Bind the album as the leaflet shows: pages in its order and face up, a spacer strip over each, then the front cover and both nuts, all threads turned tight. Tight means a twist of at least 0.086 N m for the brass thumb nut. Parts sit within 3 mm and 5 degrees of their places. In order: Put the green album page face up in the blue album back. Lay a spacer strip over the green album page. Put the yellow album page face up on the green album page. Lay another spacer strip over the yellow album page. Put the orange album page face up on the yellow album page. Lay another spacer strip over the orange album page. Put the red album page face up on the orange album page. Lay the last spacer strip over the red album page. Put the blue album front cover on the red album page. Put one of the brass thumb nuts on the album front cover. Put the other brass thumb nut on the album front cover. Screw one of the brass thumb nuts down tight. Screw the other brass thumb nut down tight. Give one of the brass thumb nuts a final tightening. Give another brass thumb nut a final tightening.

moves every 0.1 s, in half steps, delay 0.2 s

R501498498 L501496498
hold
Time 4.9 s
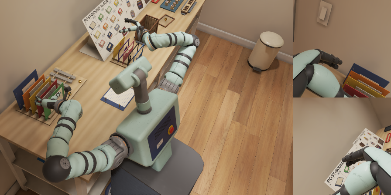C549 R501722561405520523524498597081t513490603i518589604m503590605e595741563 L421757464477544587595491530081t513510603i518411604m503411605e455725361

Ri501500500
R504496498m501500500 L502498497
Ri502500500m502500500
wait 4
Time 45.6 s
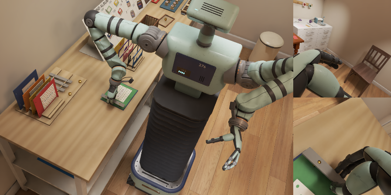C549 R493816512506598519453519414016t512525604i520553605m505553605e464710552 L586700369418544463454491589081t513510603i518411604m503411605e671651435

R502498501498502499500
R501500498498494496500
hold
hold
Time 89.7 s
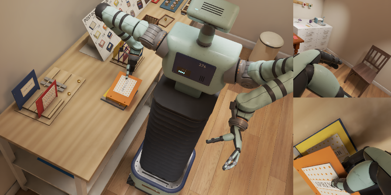C549 R510800542477522405510597520000t513531605i520545605m505544606e475711571 L586700369418544463454491589081t513510603i518411604m503411605e671651435

R489508501
hold
hold
Rm500496498
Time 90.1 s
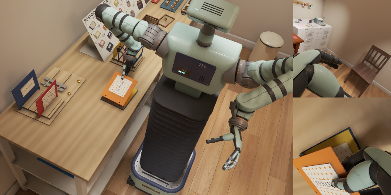C549 R505803543476518405504598518001t512531605i520546605m505544606e475713571 L586700369418544463455491589081t513510603i518411604m503411605e671651435

Rt500508497
R500502500
R500510503500498500500
R502510501
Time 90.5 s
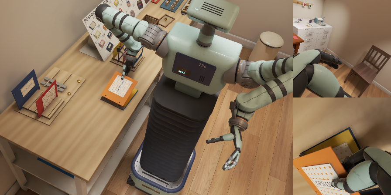C549 R505803543476518405504598518001t512532605i520546605m505544606e475713571 L586700369418544463454491589081t513510603i518411604m503411605e671651435

R501504498
R500502500503500500500
R502502501505500496500
R503498502505500496500
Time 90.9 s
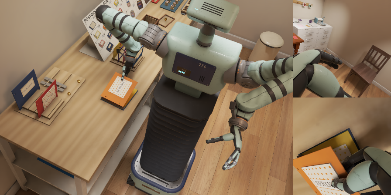C549 R504805543477518404504598518001t512531605i520545605m505544606e475714571 L586700369418544463454491589081t513510603i518411604m503411605e671651435

R503496502
R503498502
R505498504
R504498505
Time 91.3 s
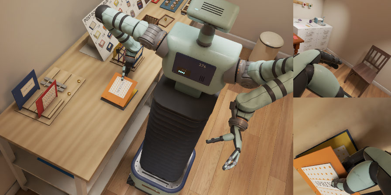C549 R505805543477521405505598521001t512531605i520545605m505544606e475714571 L586700369418544463454491589081t513510603i518411604m503411605e671651435

R504498505
R503500502
R501504498503500500500
R500506497504500498500
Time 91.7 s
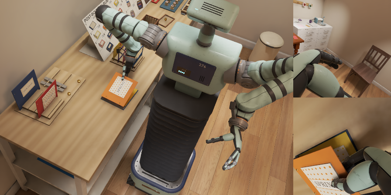C549 R505806544477521405506598521001t512531605i520545605m505544606e475714571 L586700369418544463454491589081t513510603i518411604m503411605e671651435

R500504497504500498500
hold
hold
hold
